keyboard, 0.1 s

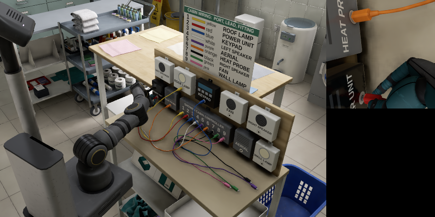R -58 995 1583, 30 25 92, 15 94 -30, 0, tips 11 31 104, 13 48 106, 6 38 53. Base. Camera 1054, 0 56 83, 100 1 0

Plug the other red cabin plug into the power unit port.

> d1 w1
